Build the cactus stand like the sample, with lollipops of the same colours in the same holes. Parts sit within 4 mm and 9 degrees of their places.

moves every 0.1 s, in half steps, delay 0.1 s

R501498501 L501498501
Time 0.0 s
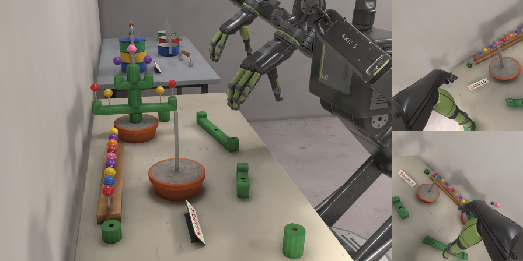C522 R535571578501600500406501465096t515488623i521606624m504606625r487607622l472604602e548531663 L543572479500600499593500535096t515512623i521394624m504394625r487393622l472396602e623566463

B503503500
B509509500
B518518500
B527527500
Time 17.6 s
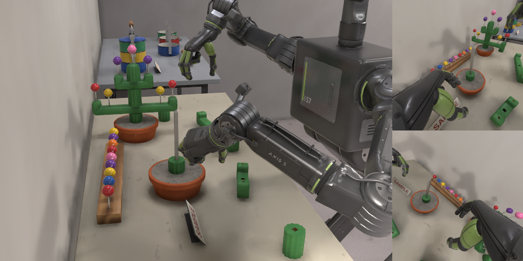C522 R510582569510599490407506463061t515510624i524586625m506586625r490540565l479539559e548564651 L515611483516584552595502468058t515490624i524416626m507417625r490460566l479461559e590596411

R515568576494500492500i500501500 L549498450
R513568575491500492500i500502500e602568522 L531500469
R513570572493498493500e602562513 L514500486
R512572571493498493500e595554504
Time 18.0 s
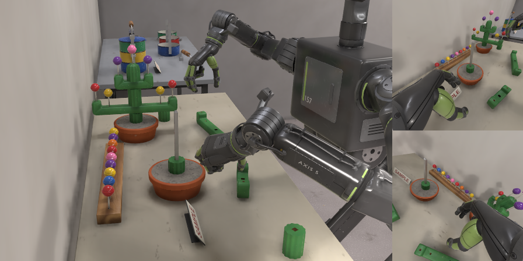C522 R514599588517597484408510461061t515509624i524585626m506585625r490540566l479539560e570579659 L526610472516584552595501467058t515490624i524416626m507417625r490460566l479461559e604594406

R512574571493500493500e592544498
R513574569494500494500e581536492
R512574568496498496500e568530488
R512576565496498496500e558524487
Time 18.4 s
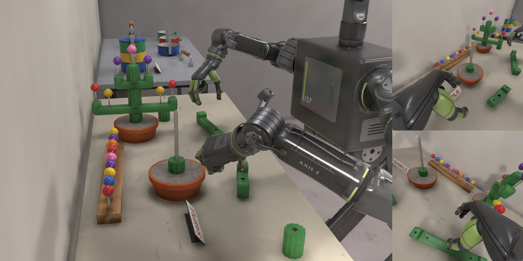C522 R517614602521596479409512460062t515508624i524585626m506585625r490540566l479539560e590589658 L526610472517584552595501467058t515490624i524416626m507417625r490460566l479461559e604594405

R510576564497500497500e549520487
R510570558499500496500e537518488
R509558545
R506538528
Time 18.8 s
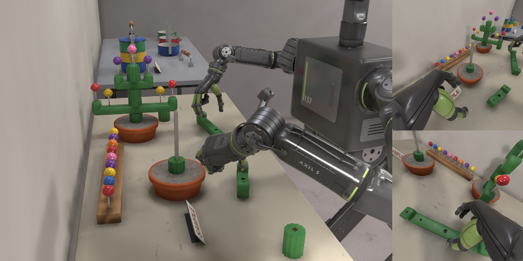C522 R519631616525594477410514460062t515508624i524585626m506585625r490540566l479539560e601594656 L526610472517584552595501467058t515490624i524416626m507417625r490460566l479461559e604594405

R503516511
hold
hold
hold
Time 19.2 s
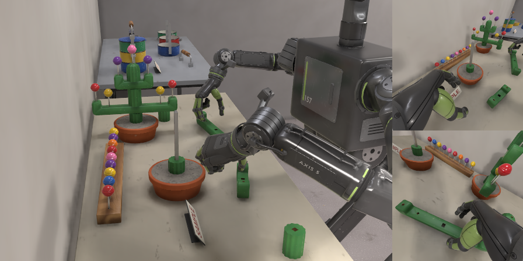C522 R520636620525594477410514459062t515508624i524585626m506585625r490540566l479539560e603595655 L526610472517584552595501467058t515490624i524416626m507417625r490460566l479461559e604594405

hold
R499496499 L497500497
R497496497
hold
hold
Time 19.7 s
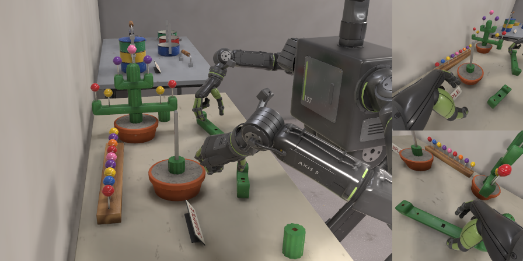C522 R520636620525594477410514459062t515508624i524585626m506585625r490540566l479539560e603595655 L526610472517584552595501467058t515490624i524416626m507417625r490460566l479461559e604594406

hold
R504520490t500505500i500495500m500495500
R507540482
R510548482t500505500m500495500e513514493
